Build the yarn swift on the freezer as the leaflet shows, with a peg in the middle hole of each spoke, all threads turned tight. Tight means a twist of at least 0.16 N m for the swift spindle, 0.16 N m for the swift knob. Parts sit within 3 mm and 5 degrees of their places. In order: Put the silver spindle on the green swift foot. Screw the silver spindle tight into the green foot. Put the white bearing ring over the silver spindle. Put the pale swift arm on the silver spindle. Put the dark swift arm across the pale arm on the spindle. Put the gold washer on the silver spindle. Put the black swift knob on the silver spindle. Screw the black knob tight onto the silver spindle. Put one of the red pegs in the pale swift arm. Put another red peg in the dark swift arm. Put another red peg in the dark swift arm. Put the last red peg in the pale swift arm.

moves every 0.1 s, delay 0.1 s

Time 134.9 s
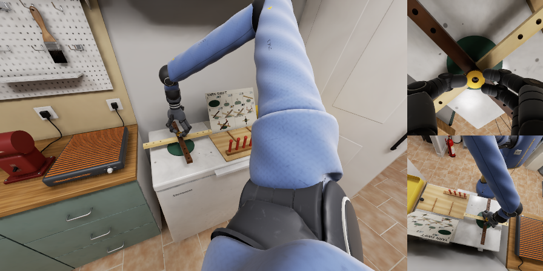C535 R466618426502600501592499461026t500474658i515523660m485522660e555478393 E451535

R500507498
R501506498
R500505499
R500502499t500511496i500488493
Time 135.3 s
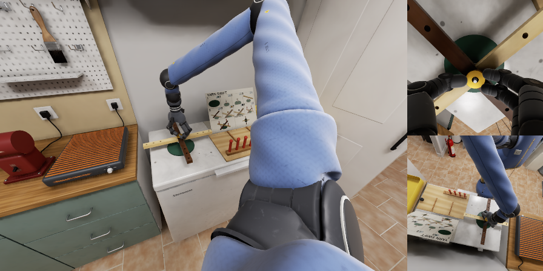C535 R466621426502600501592498461026t500474658i515523660m485522660e554479394 E451535

hold
hold
Rt500506498i500494497m500494498
R500499499t500500499i500500501m500500501
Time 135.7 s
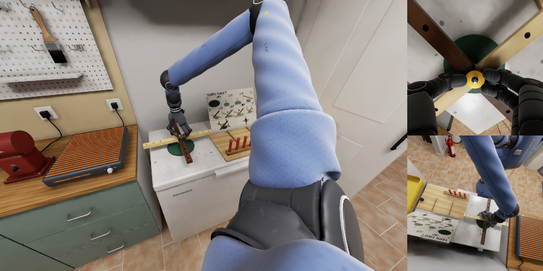C535 R466622426502600501592499461026t500474659i515522660m485522660e554479394 E451535

Rt500499499i500502500m500502500
Rt500497500i500503500m500503500
Rt500496500i500504499m500504499
Rt500495500i500506500m500506500
